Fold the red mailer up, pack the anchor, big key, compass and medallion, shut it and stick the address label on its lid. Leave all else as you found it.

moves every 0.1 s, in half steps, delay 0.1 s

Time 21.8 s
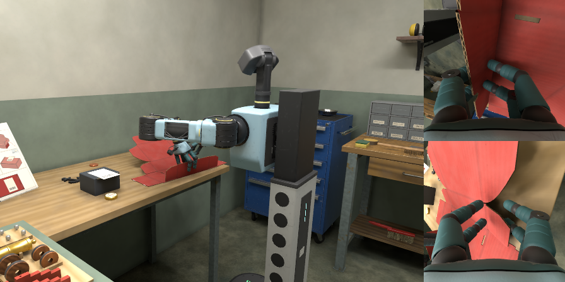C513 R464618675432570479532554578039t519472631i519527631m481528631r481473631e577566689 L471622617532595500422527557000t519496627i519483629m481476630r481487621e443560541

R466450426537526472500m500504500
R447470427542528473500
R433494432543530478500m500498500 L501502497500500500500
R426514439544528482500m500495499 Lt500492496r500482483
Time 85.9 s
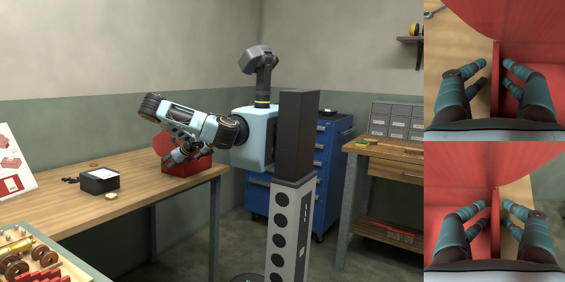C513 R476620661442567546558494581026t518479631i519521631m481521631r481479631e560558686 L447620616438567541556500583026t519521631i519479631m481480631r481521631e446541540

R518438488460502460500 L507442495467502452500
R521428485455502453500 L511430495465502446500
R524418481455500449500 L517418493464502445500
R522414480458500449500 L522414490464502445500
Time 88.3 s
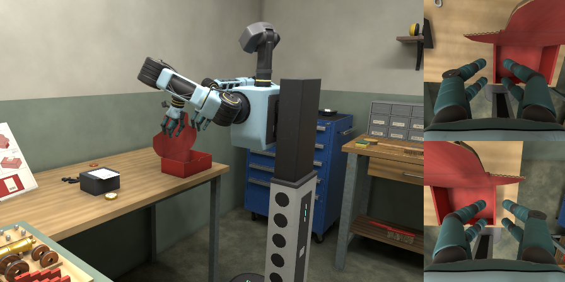C513 R482577657477596516558500582026t518479631i519521631m481521631r481479631e561523685 L452577614477596516558500582026t519521631i519479631m481480631r481521631e448508532

R502442499e497442499 L502442499e498444501
R501440497e497442499 L502440499e500442500
R501444497e497444499 L502444499e500444500
R501444497e497446499 L502446499e500446500
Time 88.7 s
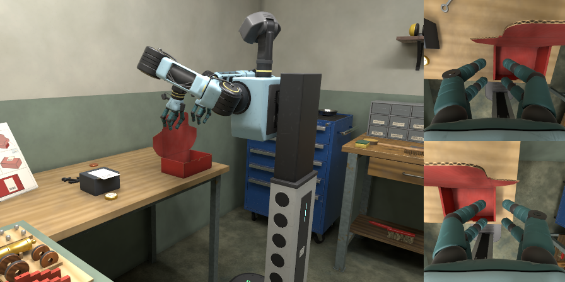C513 R482569656477596516558500582026t518479631i519521631m481521631r481479631e561516685 L452569614477596516558500582026t519521631i519479631m481480631r481521631e448501532

R502448499e497448499 L502448499e498448501
R502454499e497450499 L502454499e497450502
R502468499e497462499 L503468498e497460502
Le498476501
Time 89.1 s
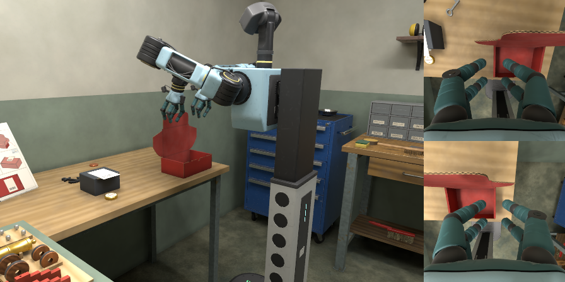C513 R482561656477596516558500582026t518479631i519521631m481521631r481479631e561506685 L452561614477596516557500582026t519521631i519479631m481480631r481521631e448491532

hold
L502496499
hold
hold
Lt500501501i500499500m500498501r500501501
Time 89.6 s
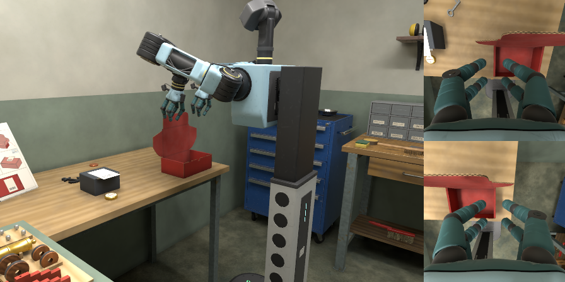C513 R482560657477596516558500582026t518479631i519521631m481521631r481479631e561505685 L452560614477596515558501582026t519521631i519479631m481480631r481521631e448490533

Lt500510503i500490503m500489503r500510503
Lt500526504i500474504m500474504r500526504
Lt500533501i500463501m500462501r500537501
Lt500531497i500464497m500464497r500536497
Lt500522496m500476496
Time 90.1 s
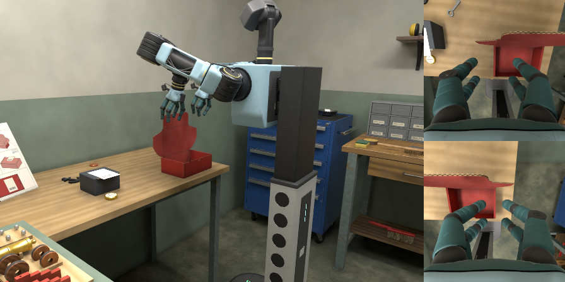C513 R482560657477596516558500582026t518479631i519521631m481521631r481479631e561505685 L452560614477596515558501582082t519550634i519451635m481451635r481548635e448490533

hold
hold
hold
Rt500499500i500502500m500501500r500499500
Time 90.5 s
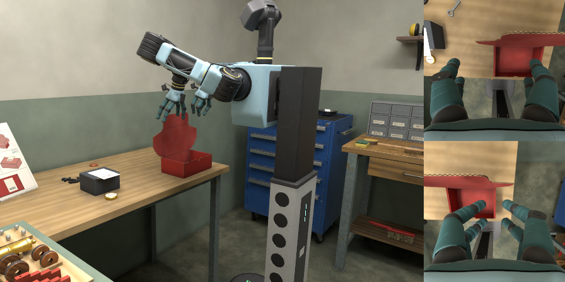C513 R482560657477596516558500582026t518479631i519521631m481521631r481479631e561505685 L452560614477596515558501582112t519566631i519434631m481434631r481566631e448490533

Rt500490503i500510503m500510503r500490503
Rt500476504i500526504m500526504r500474504
Rt500465501i500536501m500536501r500463501
Rt500466497i500536497m500536497r500464497
Ri500524496m500524496
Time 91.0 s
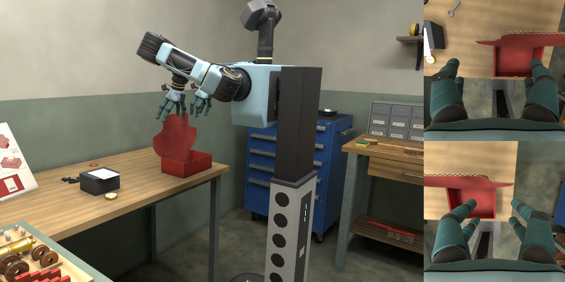C513 R482560657477596516558500582070t518456635i519542635m481542635r481458635e561505685 L452560614477596515558501582112t519566631i519434631m481434631r481566631e448490533

hold
hold
hold
R500492500492538498500t500509500i500491500m500491500r500509500 L502496499
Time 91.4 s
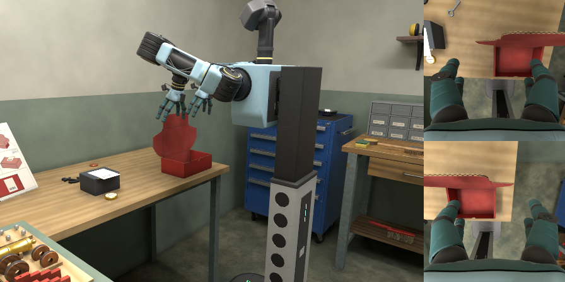C513 R482560657477596516558500582112t518435631i519565631m481565631r481434631e561505685 L452560614477596515558501582112t519566631i519434631m481434631r481566631e448490533

R496484505485574496500t500512500i500488500m500488500r500512500 L502492499
R493478507479604495500t500511500i500489500m500489500r500511500 L501488497
R493476507477616494500t500511499i500490499m500490499r500510499 L501488497
R493476507477620494500t500511498i500489499m500489499r500511499 L501488497
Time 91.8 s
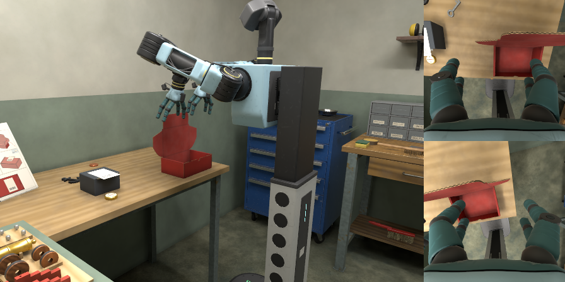C513 R481558657483597516579504561093t518446631i519555632m481555632r481445632e558504684 L452559614477596515558501582112t519566631i519434631m481434631r481566631e448489532

R493476507477620494500t500511492i500489495m500489495r500511496e474488487 L502488499
R494478509478620496500t500515485i500488488m500488488r500512489e476488487 L502488499
R494480509478620496500t500515483i500483482m500483482r500517482e483490490 L502488499
R494482509482622498500t500512487i500485485m500485485r500515484 L502488499
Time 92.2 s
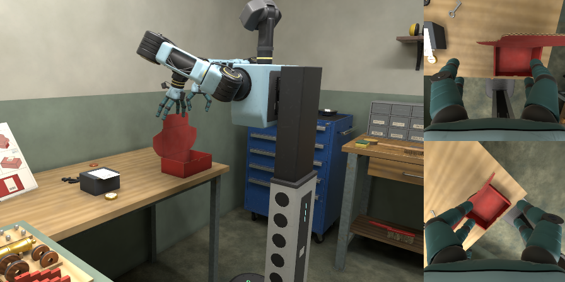C513 R480555659495599510600505499064t518461624i519542627m481542627r481458628e554502682 L452557614477596515558501582112t519566631i519434631m481434631r481566631e449489532

R494484509484622499500t500509492i500489489m500489489r500511488 L502486499
R494488509488622501500t500503497i500491493m500491493r500509493 L502486499
R494492509493622500500t500503498i500498497m500498497r500502497 L503488498
R494494509496624501500t500503499i500498498m500498498r500502498 L503488498
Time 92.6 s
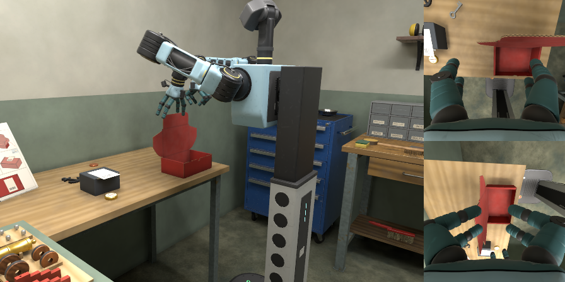C513 R479552660500600502578501437035t518475610i519526611m481526611r481474611e553501681 L451556614477596515557501582112t519566631i519434631m481434631r481566631e449488532

R494496509498624501500t500500499i500501500m500501500r500499500 L503488498
R494498509500624500500t500503498i500494497m500494497r500506497 L501488497
R494500509500624500500t500501500i500498499m500498499r500502499e495486493 L501488497
R496500508500624500500t500505498i500494497m500494497r500506497 L501488497
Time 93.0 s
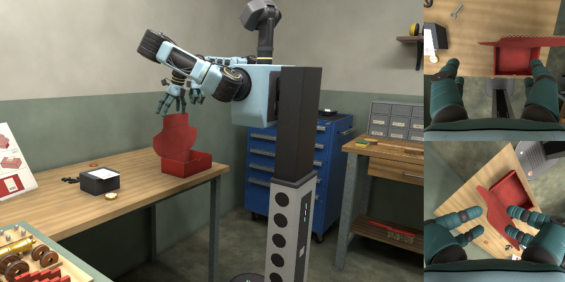C513 R478552662500600500513500401029t518477608i519523609m481523609r481477609e552500681 L452554614477596515558500582112t519566631i519434631m481434631r481566631e449488531

R495498506500616500500t500500501i500501501m500501501r500500501 L502488499
R496498505500586500500i500501501m500501501r500499501
Ri500502501r500498501
hold
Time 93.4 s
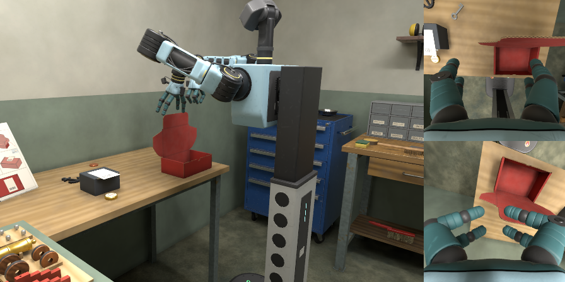C513 R477552663500600500456500410027t518478609i519522609m481522609r481478609e552498680 L452552614477596515558501582112t519566631i519434631m481434631r481566631e449487531

hold
hold
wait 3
L503498498
hold
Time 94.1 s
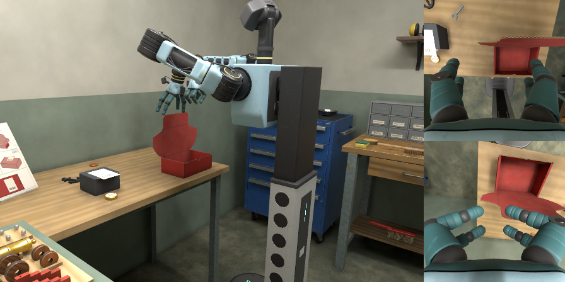C513 R477552664500600500452500412028t518478609i519522609m481522609r481477609e552498680 L452552614477596515558501582112t519566631i519434631m481434631r481566631e449487531

hold
B501502501
B505506503
L501498497 B511513507
B518520511
B524527515
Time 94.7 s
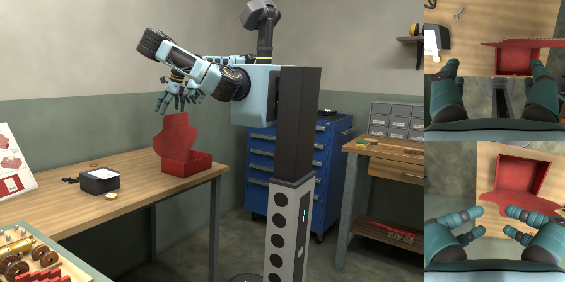C513 R472552662500600500453500412028t518478609i519522609m481522609r481477609e543498678 L448551612476596515557501582112t519566631i519434631m481434631r481566631e444487528

B529534519
L497500495502500499500 B533540522
B537545524
B541548527
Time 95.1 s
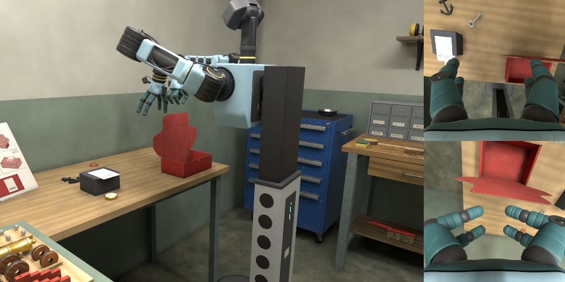C513 R447552652500600500458500409028t518478609i519522609m481522609r481477609e517498672 L426552601476596514552500586112t519566631i519434631m481434631r481566631e426487516

R502498496 B544552529
B546555530
B547557531
B547557531
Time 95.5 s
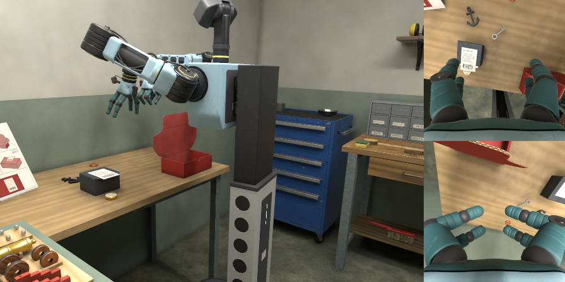C513 R418552638500600500465500406028t518478609i519522609m481522609r481477609e489498664 L400552585475596512546500589112t519566631i519434631m481434631r481566631e409487502

B547556531
B546555530
B544553529
B541550527
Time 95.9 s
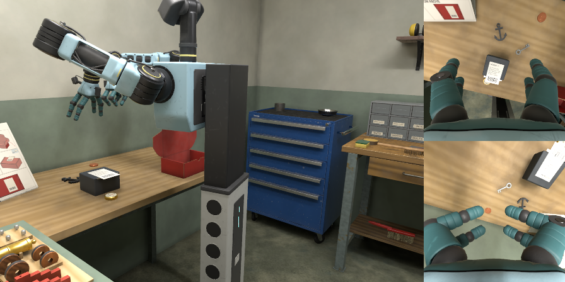C513 R382552617500600500473500404028t518478609i519522609m481522609r481477609e452498650 L369552563474596510538500593112t519566631i519434631m481434631r481566631e386487482

B538545525
B535540523
B530535520
B525529516
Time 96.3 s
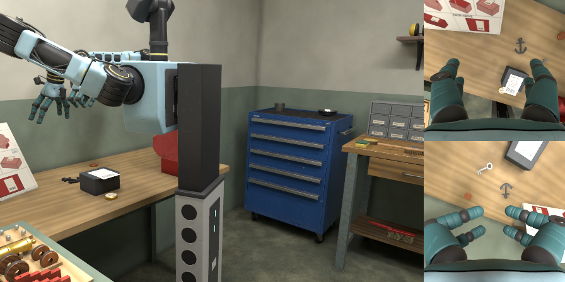C513 R354552597501600500481500402028t518478609i519522609m481522609r481477609e421498636 L345552542474596509531500595112t519566631i519434631m481434631r481566631e368487463

B519522512
B513515508
B506508504
hold
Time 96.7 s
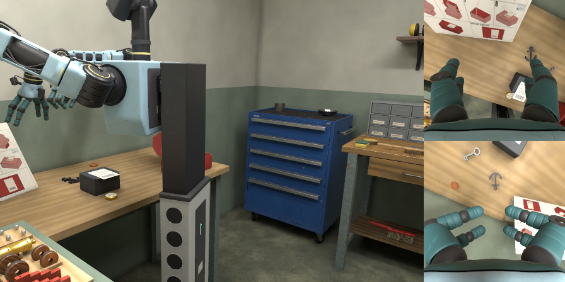C513 R340552587501600500484500401028t518478609i519522609m481522609r481477609e406498628 L333552531474596508527500596112t519566631i519434631m481434631r481566631e359487453

hold
hold
hold
hold
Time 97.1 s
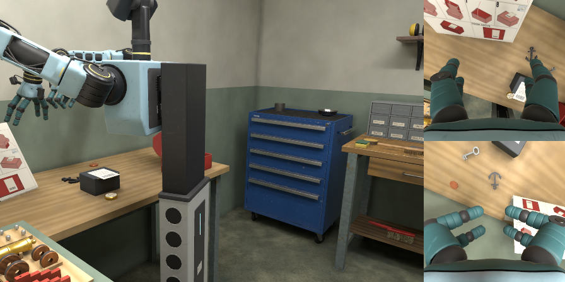C513 R341552587500600500484500401028t518478609i519522609m481522609r481477609e405498627 L334551531473596507527500596112t519566631i519434631m481434631r481566631e359487452

hold
hold
hold
hold
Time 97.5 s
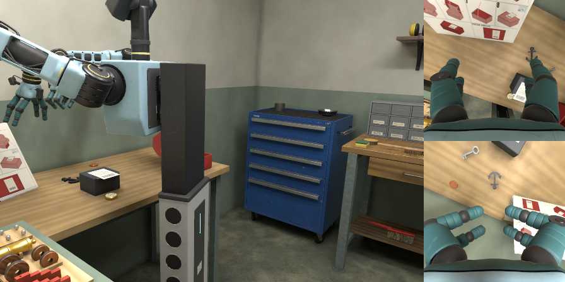C513 R340552586501600500485500401028t518478609i519522609m481522609r481477609e405498627 L333552531473596507527500596112t519566631i519434631m481434631r481566631e359487452

hold
L502500499
hold
hold
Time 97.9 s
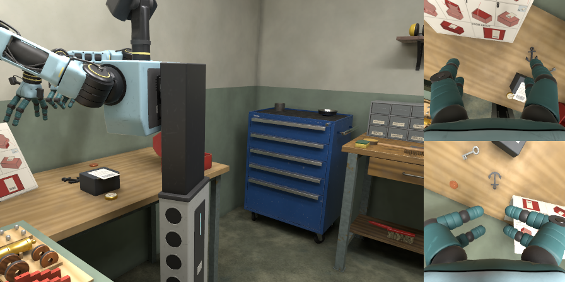C513 R340552587500600500484500401028t518478609i519522609m481522609r481477609e405498627 L333552531473596507527500596112t519566631i519434631m481434631r481566631e359487452

R502544499
R502588499
R502628499
R502640499
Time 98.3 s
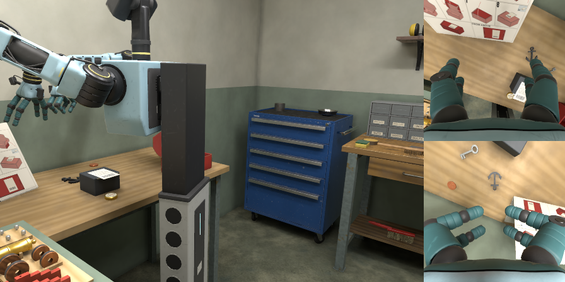C513 R340562586501600500484500401028t518478609i519522609m481522609r481477609e404503628 L334552531473596507527500596112t519566631i519434631m481434631r481566631e359487452

R501644497
R501644497
R501644497
R502644499
